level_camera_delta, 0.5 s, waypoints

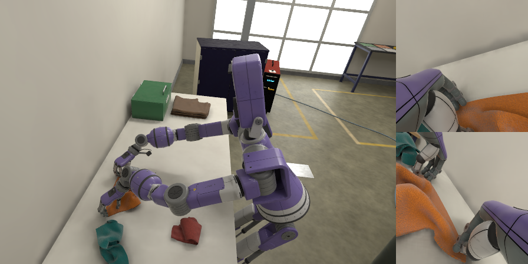R -335 976 1010, -18 97 -18, -68 -26 -69, 0, tips 11 51 121, 21 44 124, 1 51 126, -13 47 122. L -324 974 785, 0 100 1, 87 -1 48, 39, tips 15 -19 125, 21 -73 126, 4 -74 125, -12 -74 122. Base. Camera 991, 5 54 84, 100 -9 0

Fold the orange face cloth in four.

R502508503501501498500t508527484i498483490m504488494r500501500 L496506498500500499482t500492500i500511500m500510500r500510500 B500500500
